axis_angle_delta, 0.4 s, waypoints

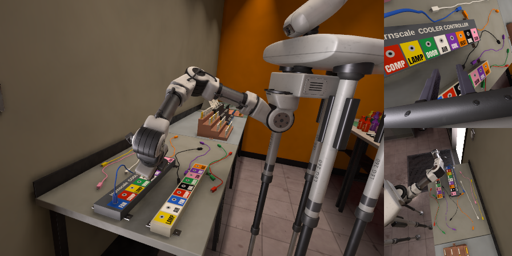R 721 85 116, -9 -71 -70, -50 -58 65, 32. Base. Camera 741 717 449, -20 -94 -27, -98 19 8

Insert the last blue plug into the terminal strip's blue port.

position: -1.9 -7.1 -0.5; rotation: 0.06 0.76 0.65 26.5
